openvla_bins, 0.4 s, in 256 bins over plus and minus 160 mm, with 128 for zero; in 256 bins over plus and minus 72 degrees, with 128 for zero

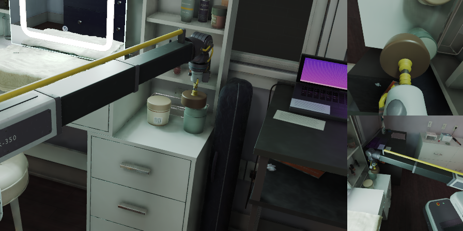R 75 -75 1657, -9 90 44, -9 -44 89, 0. Camera 811, 9 -90 -44

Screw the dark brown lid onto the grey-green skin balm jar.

132 123 140 129 115 122 0
